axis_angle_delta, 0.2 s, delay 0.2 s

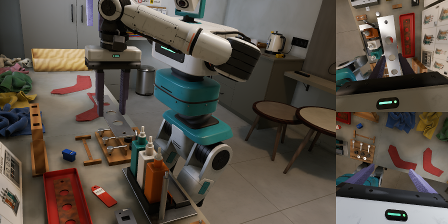R 330 -283 1194, 0 0 -100, 0 -100 0, 128. L 473 245 1053, 1 -1 -100, 99 -13 1, 47. Base. Camera 745 886 1362, -53 -75 -40, -84 54 10

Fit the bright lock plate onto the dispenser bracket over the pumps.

right position: 0.0 0.0 0.0; rotation: -0.99 -0.07 0.10 0.1
left position: 0.3 5.4 0.0; rotation: 0.97 0.09 0.22 0.3; gripper: 3.7
base: 0.0 0.0 0.0
